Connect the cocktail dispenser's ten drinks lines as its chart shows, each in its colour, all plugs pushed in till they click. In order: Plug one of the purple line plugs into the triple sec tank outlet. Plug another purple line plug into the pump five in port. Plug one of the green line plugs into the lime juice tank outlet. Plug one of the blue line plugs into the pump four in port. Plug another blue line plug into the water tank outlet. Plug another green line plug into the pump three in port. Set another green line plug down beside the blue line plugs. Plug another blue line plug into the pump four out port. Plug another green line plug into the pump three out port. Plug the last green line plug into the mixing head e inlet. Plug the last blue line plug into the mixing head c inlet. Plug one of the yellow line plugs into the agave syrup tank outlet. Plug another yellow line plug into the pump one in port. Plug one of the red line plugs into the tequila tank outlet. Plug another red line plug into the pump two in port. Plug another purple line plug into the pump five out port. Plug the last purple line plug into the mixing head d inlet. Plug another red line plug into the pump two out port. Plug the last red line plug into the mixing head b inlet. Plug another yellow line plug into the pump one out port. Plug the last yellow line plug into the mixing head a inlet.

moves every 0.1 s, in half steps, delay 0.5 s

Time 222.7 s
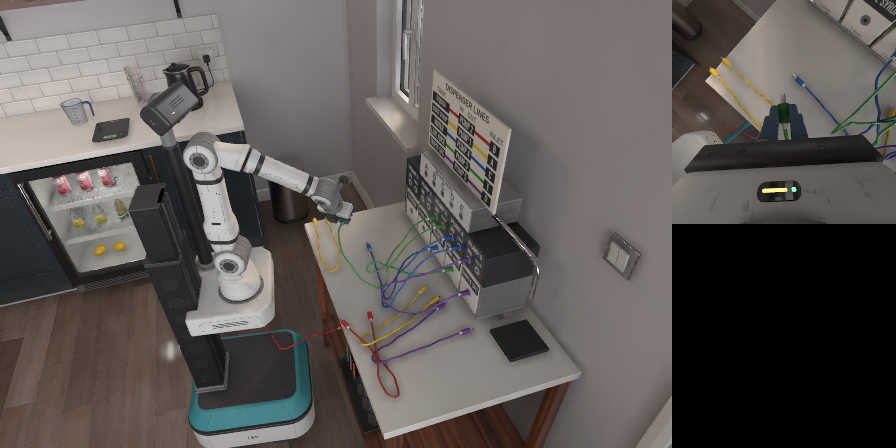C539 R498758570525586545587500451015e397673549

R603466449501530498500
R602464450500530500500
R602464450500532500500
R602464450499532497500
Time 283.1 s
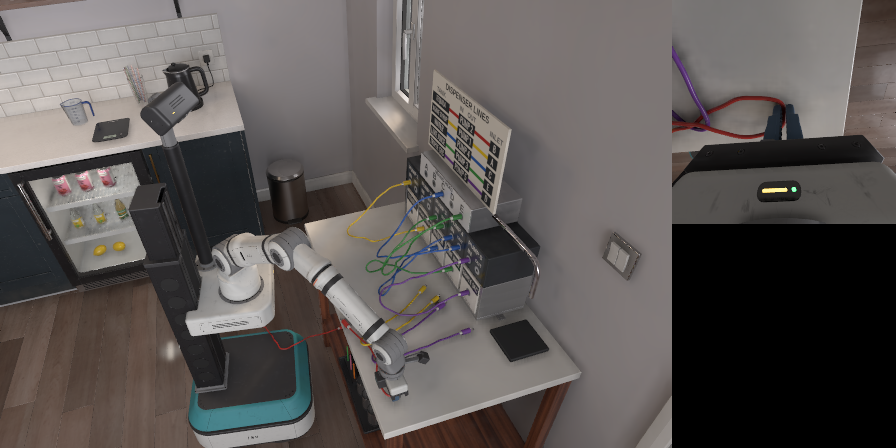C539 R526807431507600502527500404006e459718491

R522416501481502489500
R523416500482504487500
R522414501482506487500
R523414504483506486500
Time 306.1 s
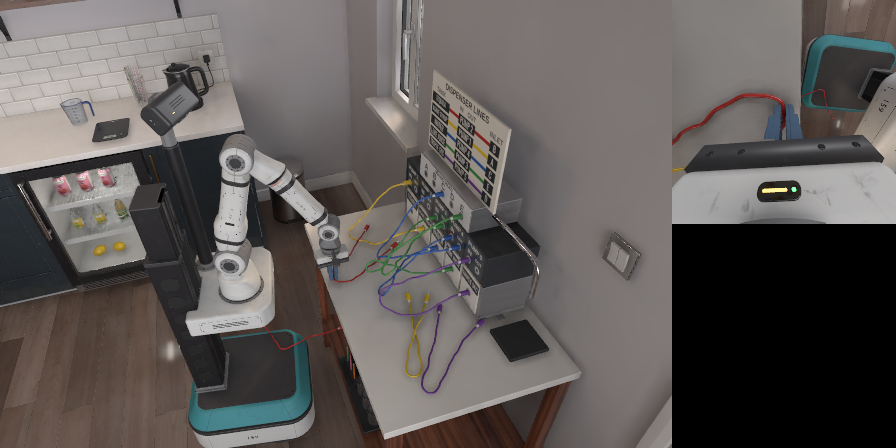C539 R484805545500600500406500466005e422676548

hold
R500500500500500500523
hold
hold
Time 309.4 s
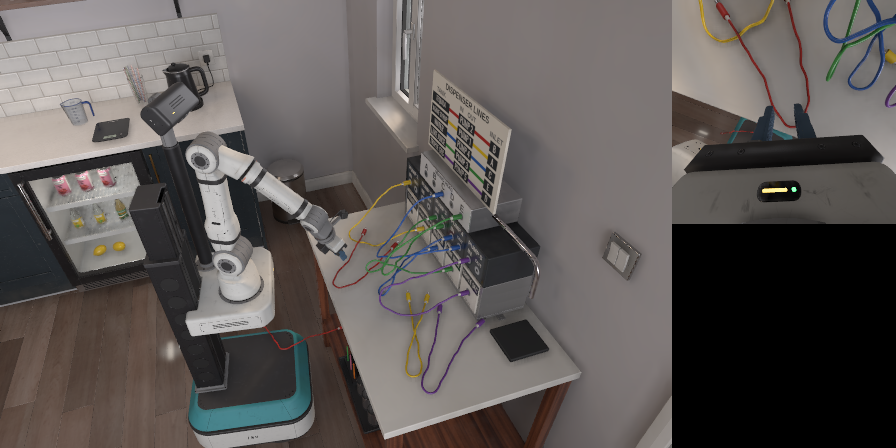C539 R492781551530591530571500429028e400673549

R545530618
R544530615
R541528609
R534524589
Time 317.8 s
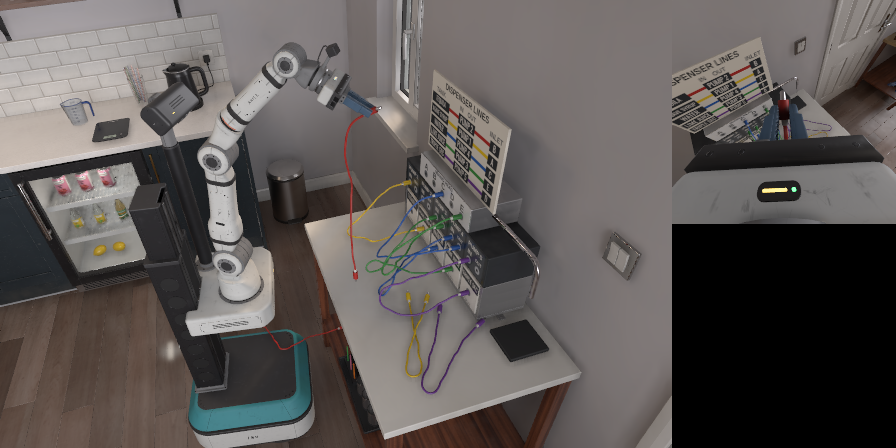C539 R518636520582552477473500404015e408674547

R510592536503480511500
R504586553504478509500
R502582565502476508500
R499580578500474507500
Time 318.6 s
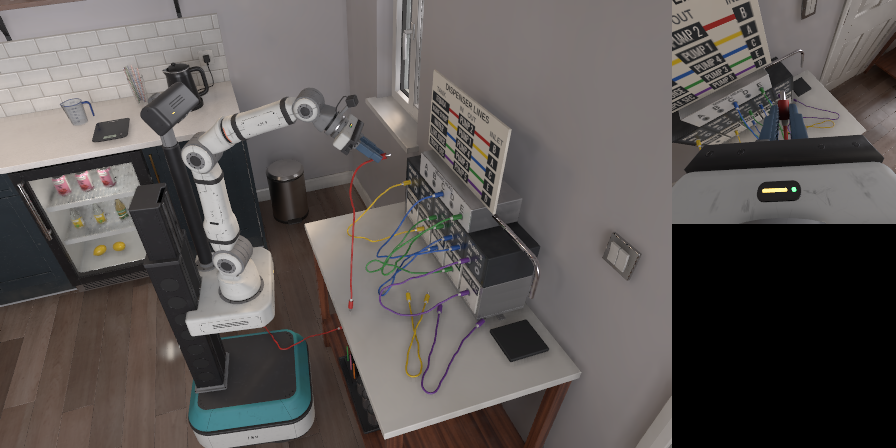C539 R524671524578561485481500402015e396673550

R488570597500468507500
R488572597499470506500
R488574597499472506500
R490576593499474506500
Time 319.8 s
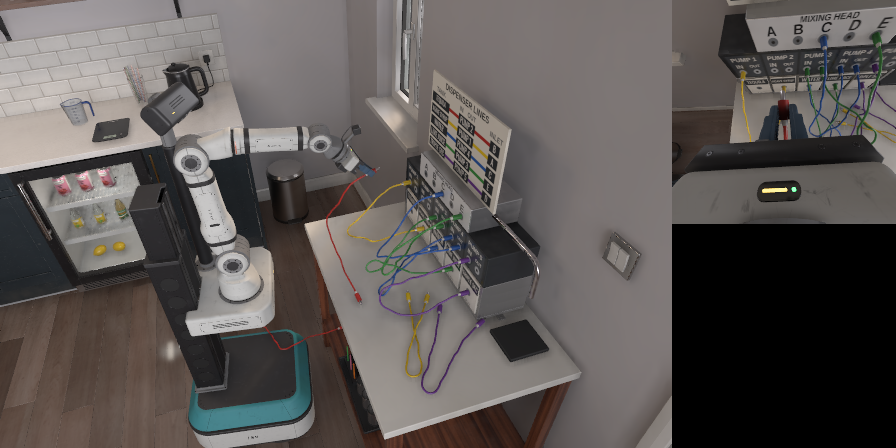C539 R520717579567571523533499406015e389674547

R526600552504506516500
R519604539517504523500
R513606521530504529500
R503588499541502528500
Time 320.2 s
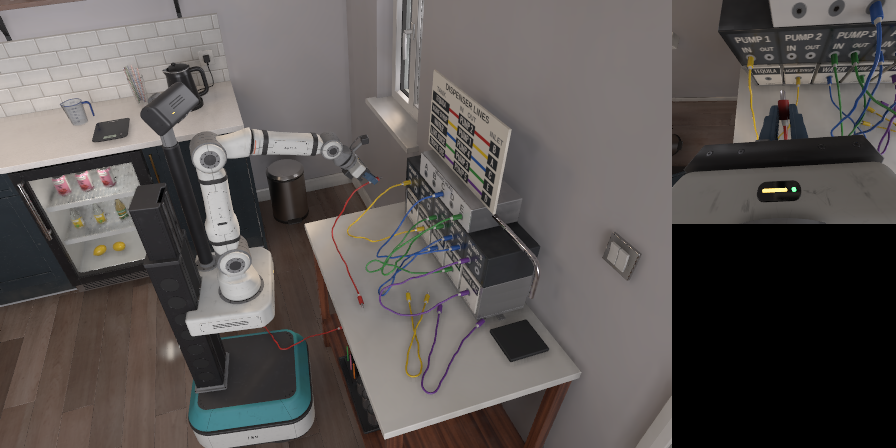C539 R524735593561576522535500406015e400673550

R494562483548500525500
R497550482551500520500
R516562500550502517500
R540574523541502512500
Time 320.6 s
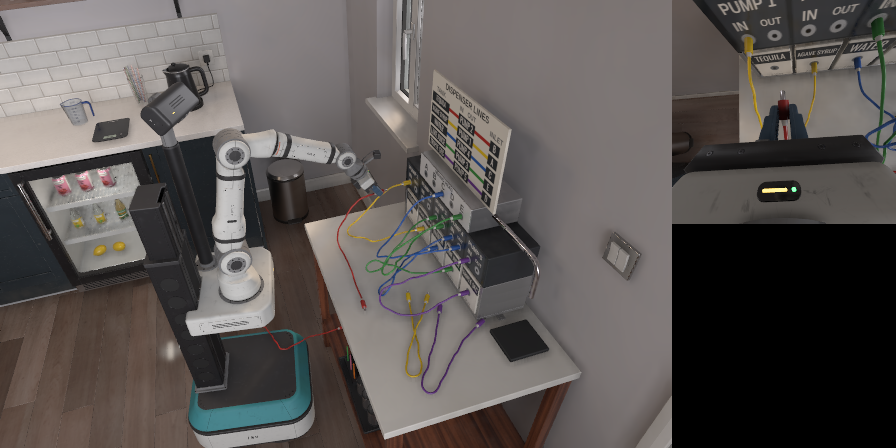C539 R529756603551582525530511405015e416675556

R556572546524502507500
R564566562509500501500
R566562570
R564556565
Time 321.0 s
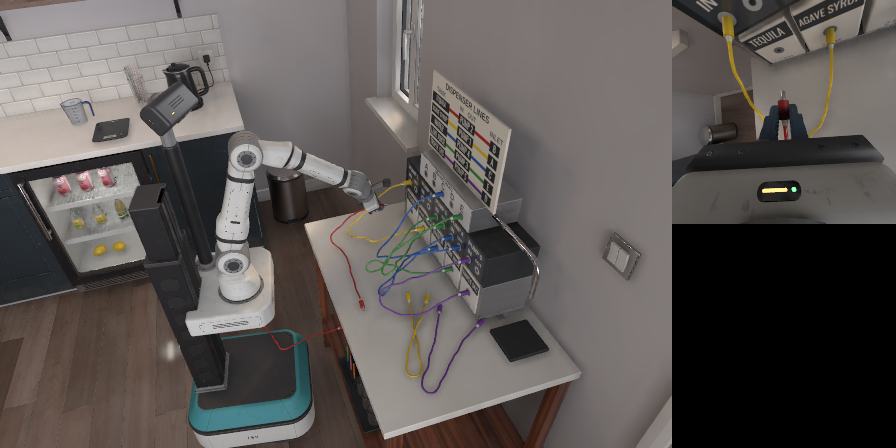C539 R529769601538577551525545414015e426677555

R558540552
R545522535
R525508517
R509502505
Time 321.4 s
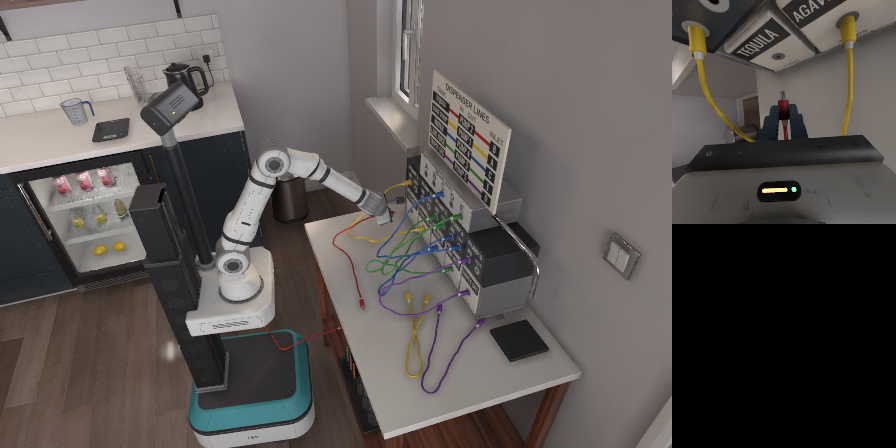C539 R540784610535570562522558422015e445685558

R502498501
hold
hold
hold
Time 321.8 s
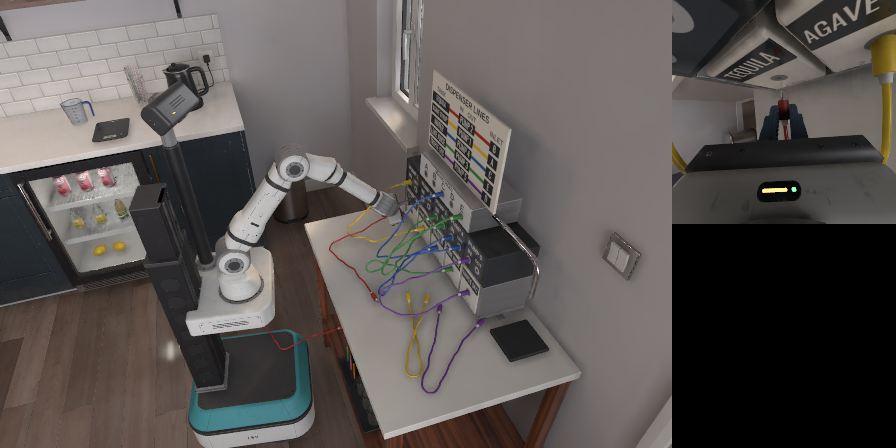C539 R551792619535570562522558422015e458694564

hold
R505496503
R513492505
R515494506
R512500507
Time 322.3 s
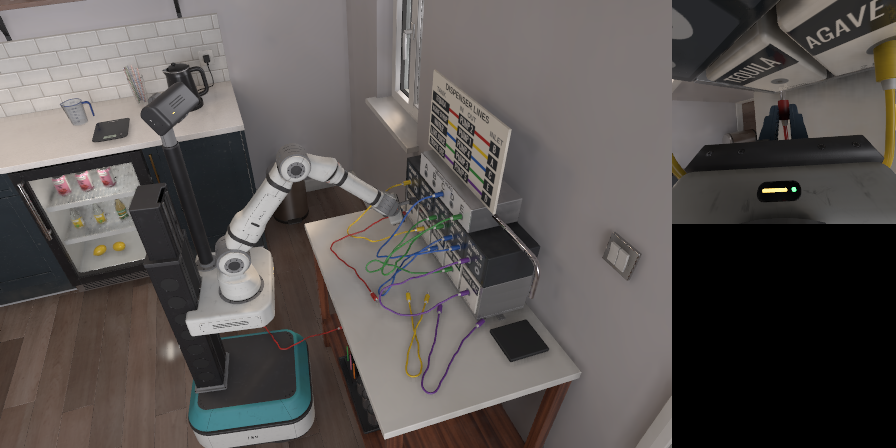C539 R552792619535570562523558422015e459695565

R512504507
R514504508
R511502504
R507500504
hold
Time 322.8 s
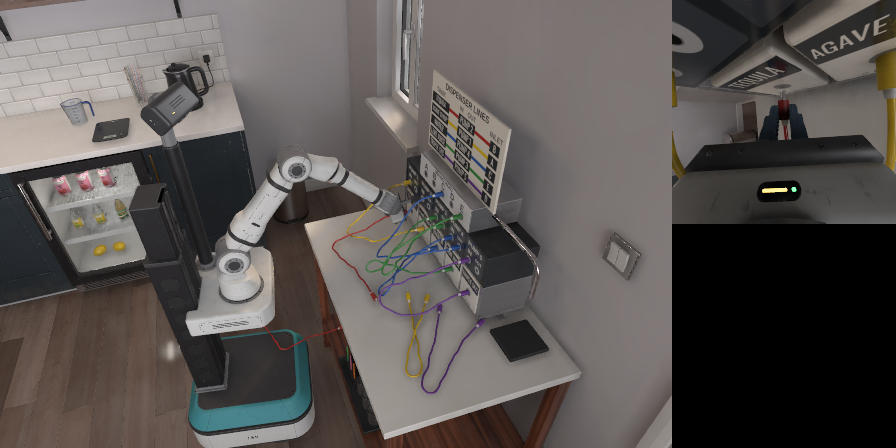C539 R554791620535570562522558422015e460695565

hold
hold
R510498503
R518498506
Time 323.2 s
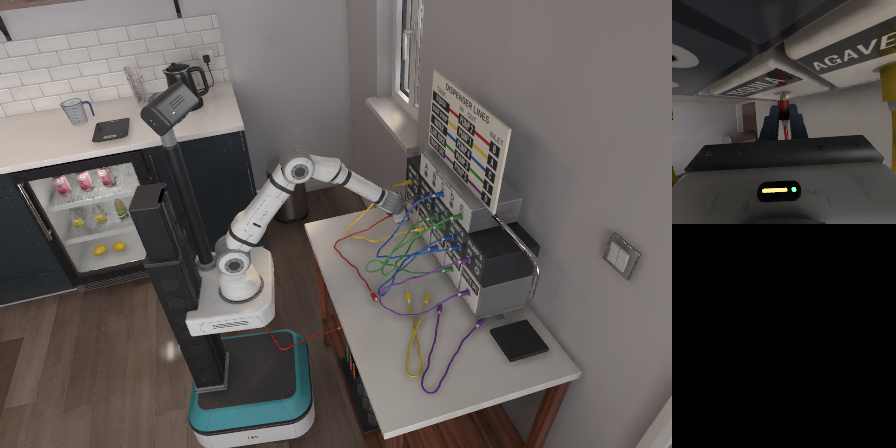C539 R556792621535570562522558422015e461697566

R524498507
R524498507
R524498507
R514498504
R506498501
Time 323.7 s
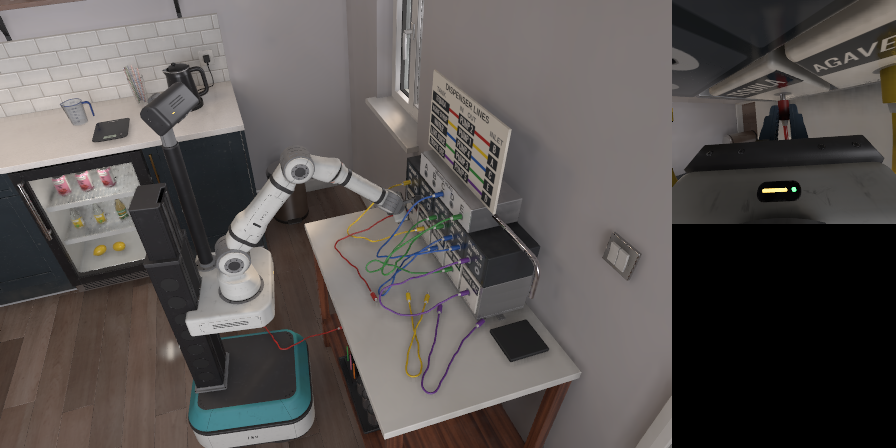C539 R556792621535570562522558422015e462697566

R498498499
R496498500
hold
hold
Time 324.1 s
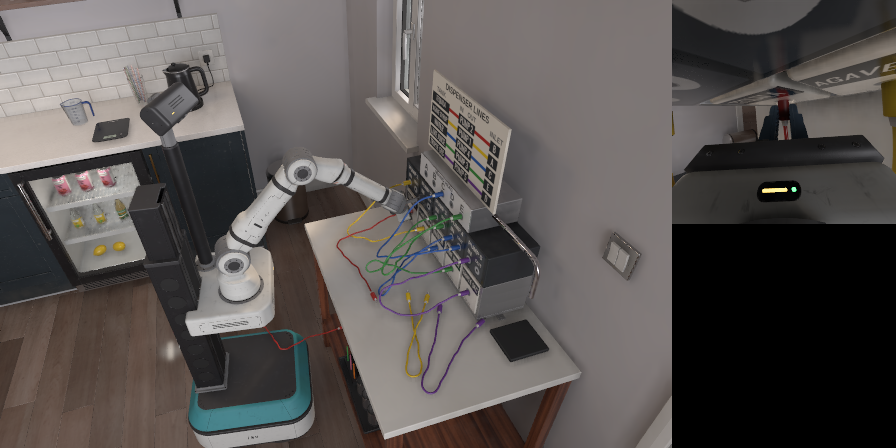C539 R558792622534571562523558422015e464699566

hold
hold
R500498500500500500500
hold
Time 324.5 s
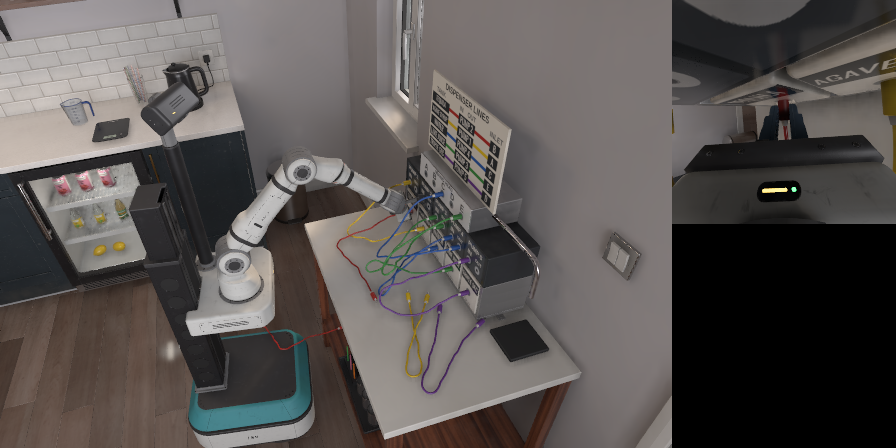C539 R558792622535570562523558422015e463698566

hold
hold
R498498499500500500514
hold
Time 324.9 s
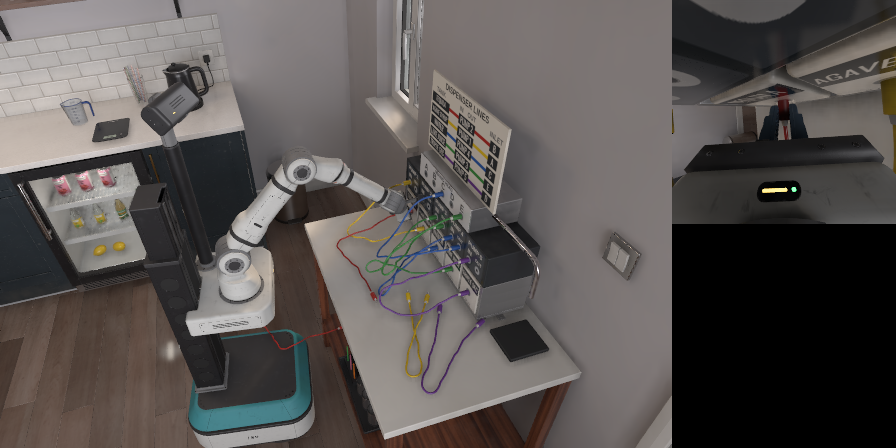C539 R558792622536570562522558422015e463698566

hold
hold
R500500500
hold
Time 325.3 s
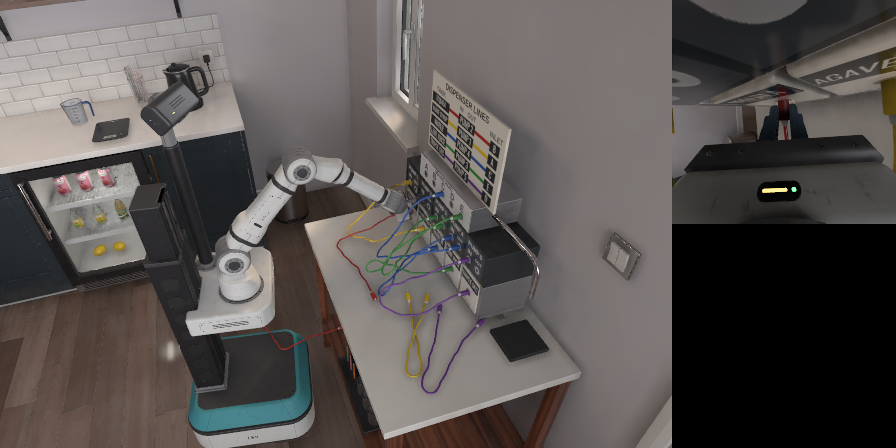C539 R558792622536570562522558422015e463698566

R495490493
R482466476
R461444455
R435438440
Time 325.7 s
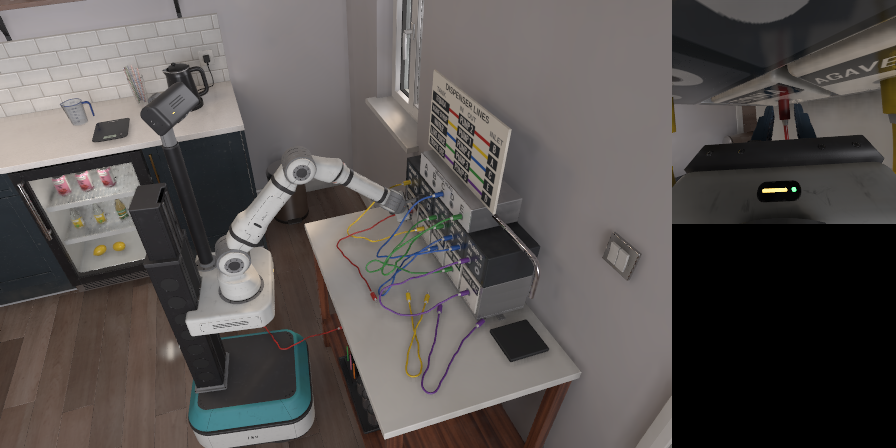C539 R558791622536570562522558422029e463698566

R415444431
R403448428
R399450426499502502500
R401452423496508502500
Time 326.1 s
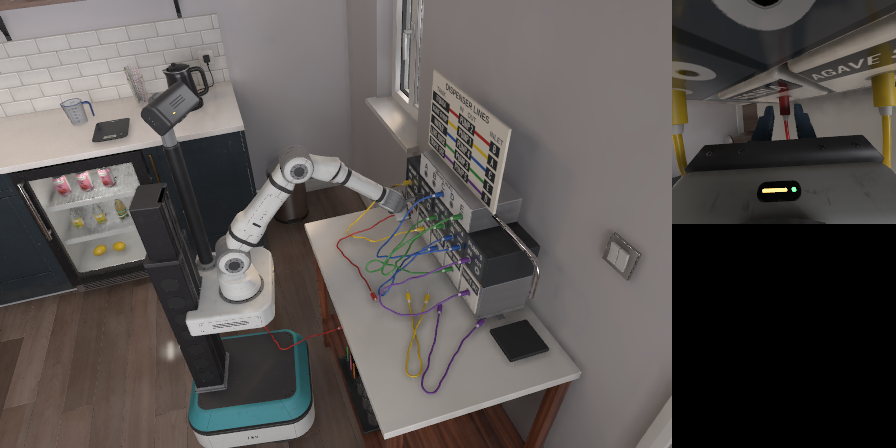C539 R556787619536570562522558422029e461696565

R411454414492520502500
R429458404483538502500
R443462398476552502500
R455466405475556504500
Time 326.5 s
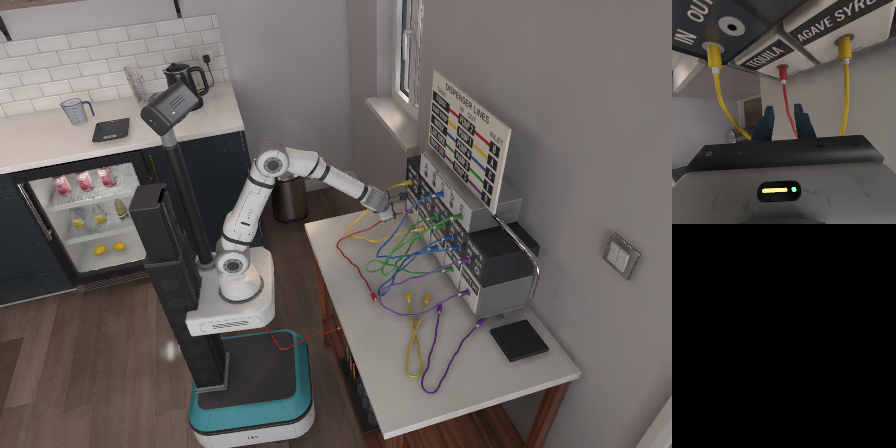C539 R539776605536570562522558422029e444684557

R460470413477554503500
R464476415478552506500
R461482415480550507500
R459490412479552509500
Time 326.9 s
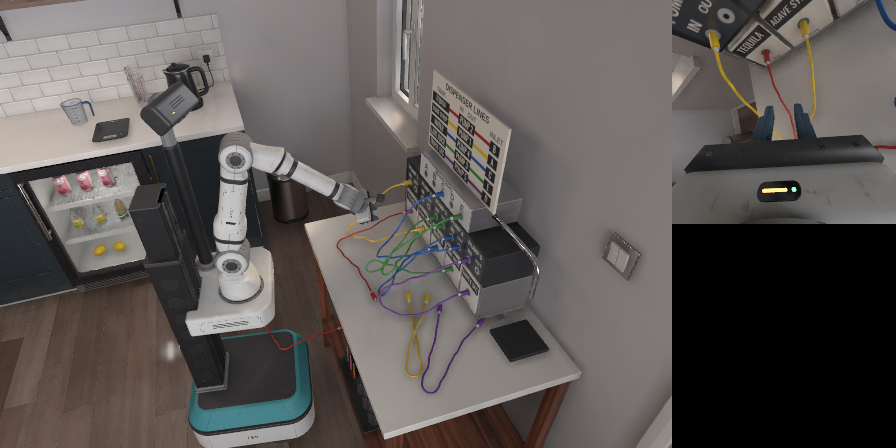C539 R523767587546574549507552415029e420676551

R454510404478558510500
R448530394476564514500
R443550391477568517500
R440562392477568517500
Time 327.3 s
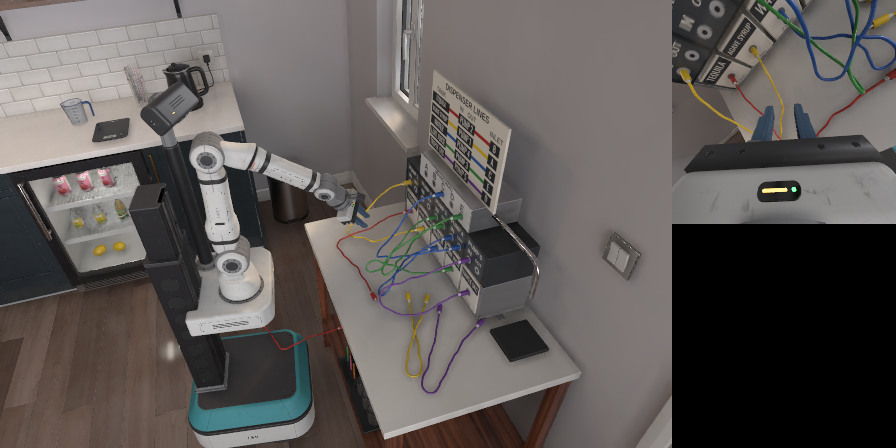C539 R514762570555581519473539412029e400673549

R437568392480568519500
R447570400482566520500
R488570429486554517500
R540568463489540515500
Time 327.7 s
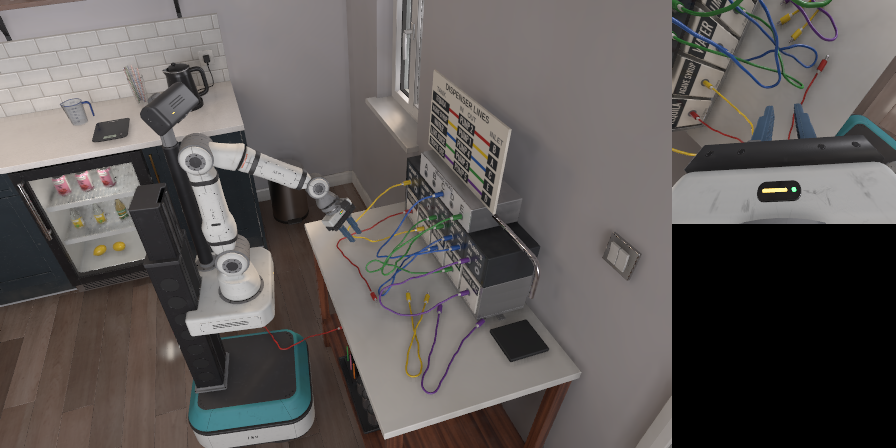C539 R504765551549586486438523425029e392673548

R582558498495522509500
R597546519
R587532525
R567524520498500499500
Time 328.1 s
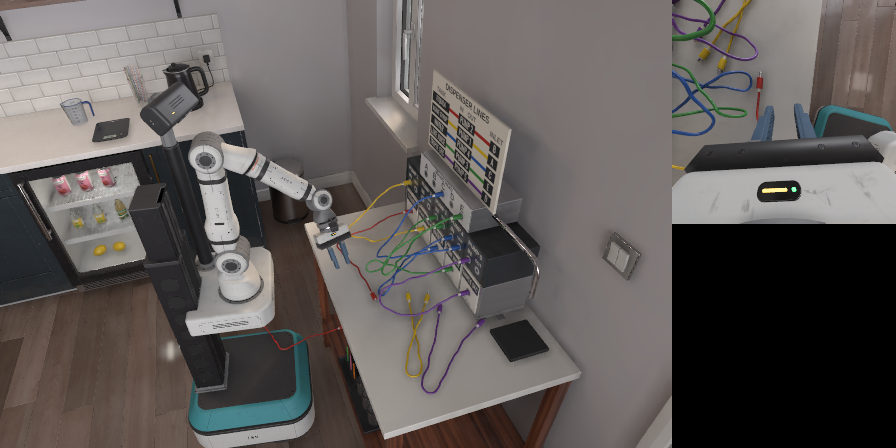C539 R493778531525587458409506459029e400673549

R540512511
hold
R503500502
hold
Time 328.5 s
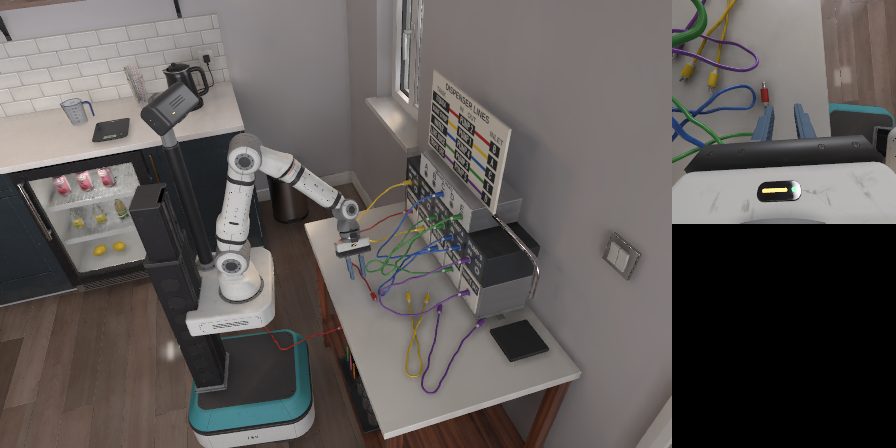C539 R508789530514587453404500471029e427677552

R502500501
hold
hold
R499504497500500500496
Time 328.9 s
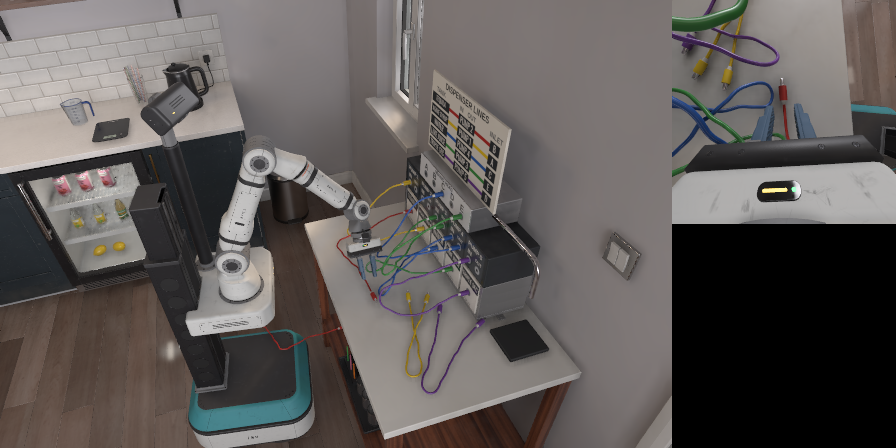C539 R515791532514587452404500472029e436680553

R505524484497500498500
R508546470492498498500
R511556465
R509552468
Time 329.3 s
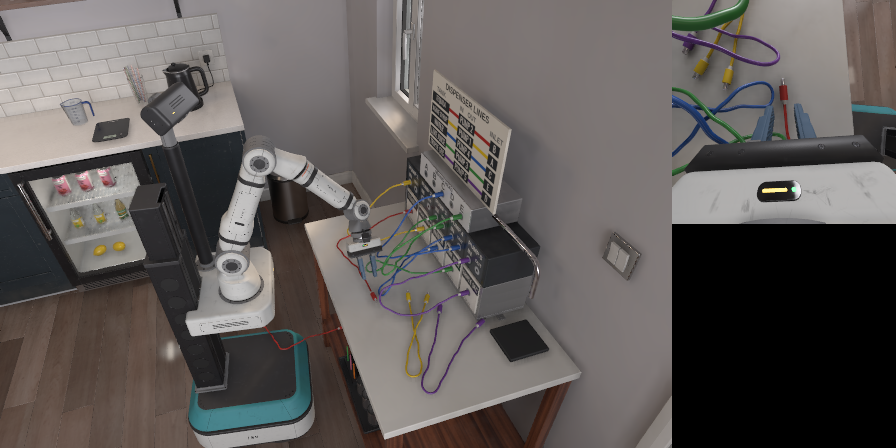C539 R515792532514587452404500471029e436680553

R506540473
R504532481
R502518489
hold
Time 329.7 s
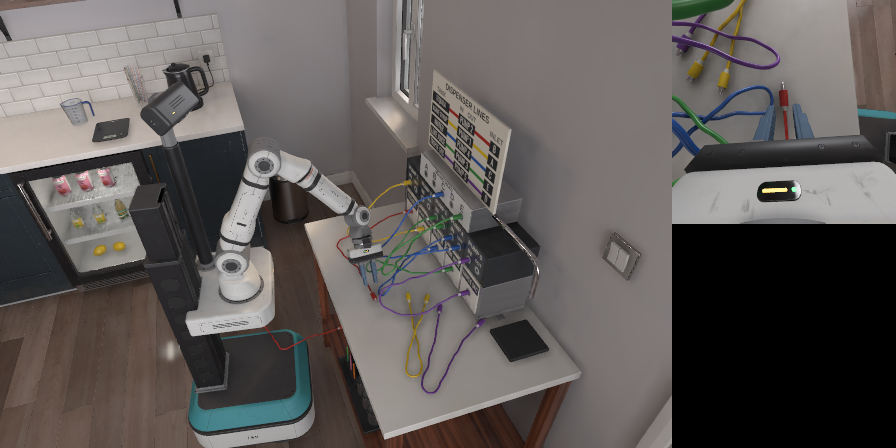C539 R516798529515585449404500471025e440682553

hold
hold
R500498500500500500476
hold
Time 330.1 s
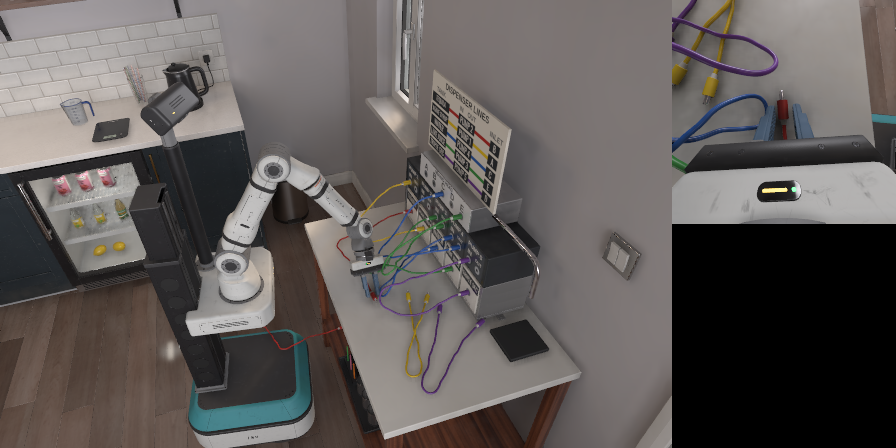C539 R517805524515585449404500471025e447685552

hold
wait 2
R500500500
hold
hold
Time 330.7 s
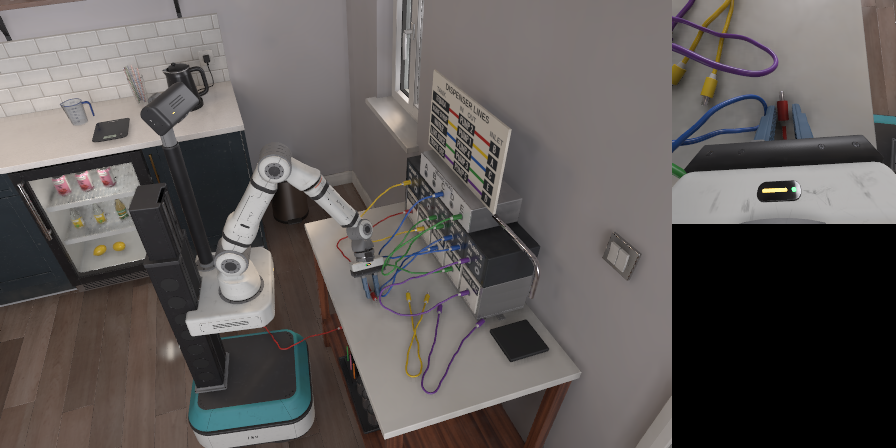C539 R518806524516585449404500471018e447686551

R494472518
R485442535
R459424550
R437432554
R420442555
R410450557
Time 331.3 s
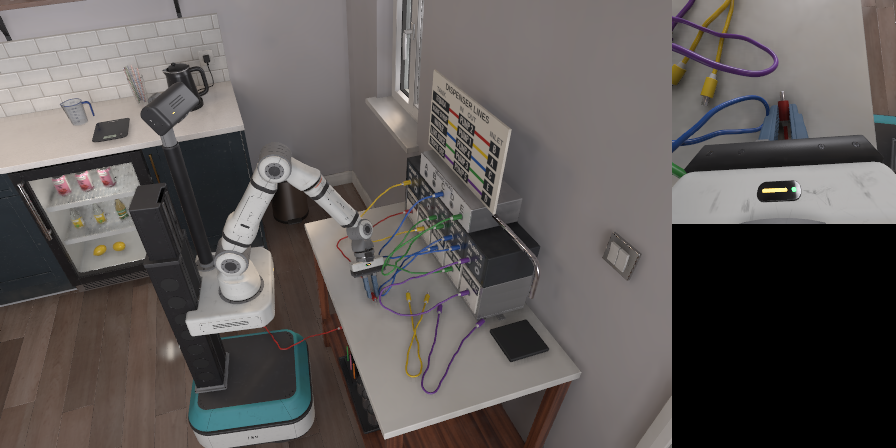C539 R518806524515585449404500471015e447686551

R408452556500494500500
R419450553502484501500
R460448542503464502500
R506450529504444505500
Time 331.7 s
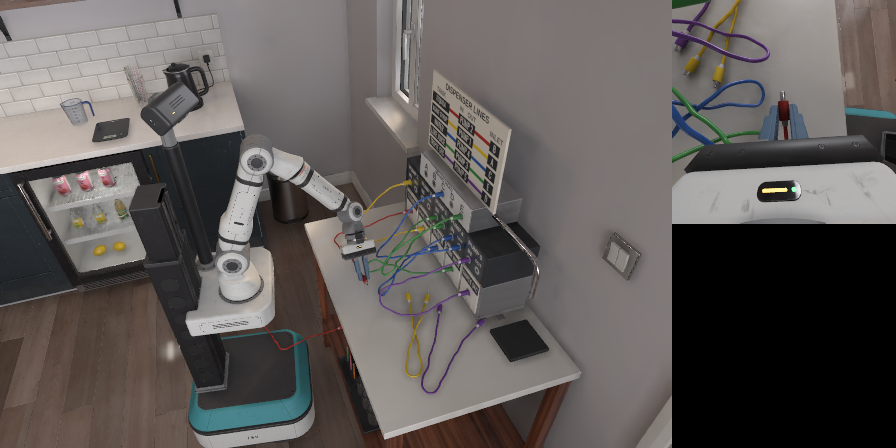C539 R509792534516584449405500470015e434680554

R546442529504436505500
R562430536502440504500
R570420547502450501500
R572420555500456500500
